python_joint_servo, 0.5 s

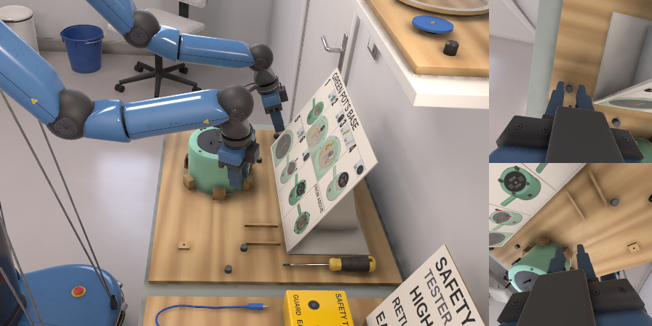R joints -13 32 70 11 -95 30, 626 -47 136, 7 21 -98, -26 -94 -22, 25. L joints 10 35 50 0 -65 0, 697 330 59, 33 7 -94, 18 -98 -1, 25. Torso joints 826. Base. Camera 710 -992 870, -6 81 -59, 99 13 7
right.servo_j([-0.225, 0.566, 1.215, 0.192, -1.661, 0.527])
right.gripper.move(0.025)
left.servo_j([0.180, 0.609, 0.874, -0.007, -1.134, 0.005])
left.gripper.move(0.025)
torso.move(0.826)
base.move(0.000, 0.000, 0.000)

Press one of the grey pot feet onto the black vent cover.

right.servo_j([-0.111, 0.566, 1.082, 0.261, -1.519, -0.372])
